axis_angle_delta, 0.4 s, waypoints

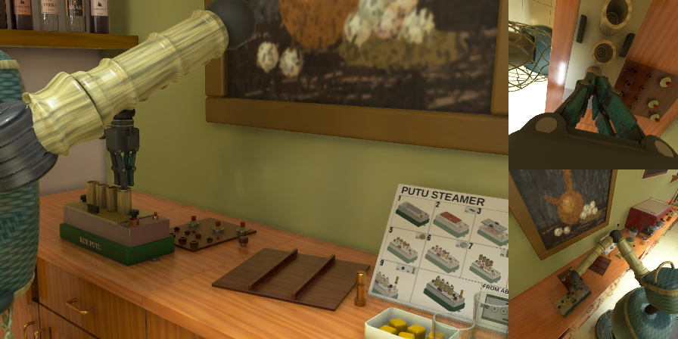R 547 169 208, -1 0 -100, 100 2 -1, 8. Base. Camera -324 -1175 536, 71 68 -19, 69 -72 1

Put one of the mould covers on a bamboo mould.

position: -0.1 0.0 -0.5; gripper: 0.6
base: 0.0 0.0 0.0
